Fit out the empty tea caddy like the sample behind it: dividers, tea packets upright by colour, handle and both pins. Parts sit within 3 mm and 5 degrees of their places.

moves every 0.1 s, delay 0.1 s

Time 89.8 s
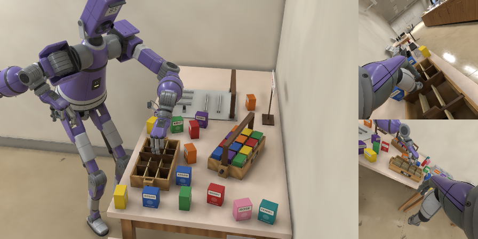C532 R385710583500600500593500463074t515502624i524591625m506591625r490540566e301693619 L479743577495599484523516596000t516458623i521444626m502445626r490460563e489703681

L500505500
L500505500t499498500i500506498m502501499
L500506500t499497499i500509496m503501498
L500505500t500495498i499511495m502502497
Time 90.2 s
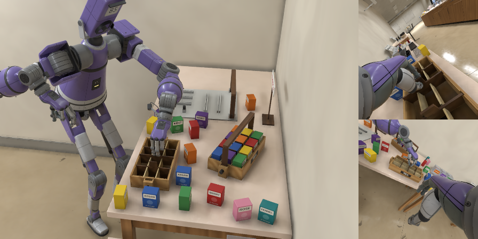C532 R385710583500600500593500463074t515502624i524591625m506591625r490540566e301693619 L479746577495599484523516596000t515460624i521445625m504445626r490460563e489704681

L500505500t500491497i499512495m502503497
L500505500t501488496i498514494
Lt501484495i499514494m500503500
hold
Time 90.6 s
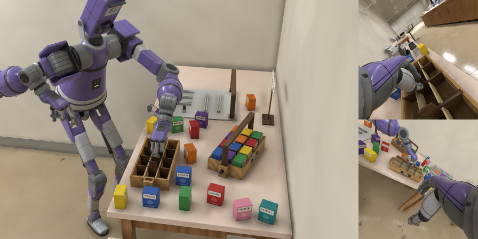C532 R385710583500600500593500463074t515502624i524591625m506591625r490540566e301693619 L479748577495599484523516596000t515461624i520446625m506446624r490460563e489705681

hold
hold
Lt499497499i500502499m499500500
L500499500t500499500i500501500
Lt500501500i499500500m500499500
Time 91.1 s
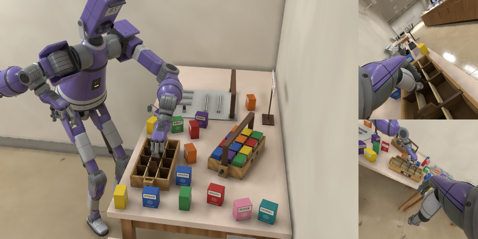C532 R385710583500600500593500463074t515502624i524591625m506591625r490540566e301693619 L479748577495599484523516596000t515461625i522445625m505445625r490460563e489705681

R502500502500499500500 L500497500t500501500i499500500
R512503510500495500500 L500488500t500501500i500499500m501498500
R523506520500490500500 L500479501t500502500i500498500m500497500
R533508528500486500500 L502475508501498500500t500506500i500494500m500494500
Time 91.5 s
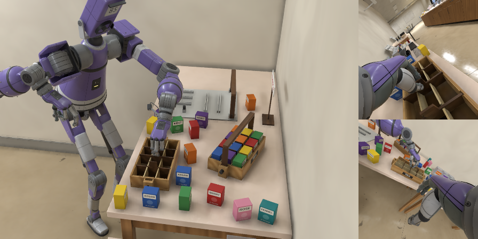C532 R388711586500600500595500468074t515502624i524591625m506591625r490540566e301692618 L479744577495599484523516596004t515463625i521444626m505444625r490460563e489704681

R538509532500483500500 L505478517501497500500t500511500i501489500m500489500r500500502
R541510535500482500500 L508480531501496500500t500515499i502484500m501485500
R541510536500482499500 L511482543502494500500t500518499i502482500m501482500r500500502e528493539
R542510536500482499500 L512484551502493500500t500518500i501481500m501482500e528492545
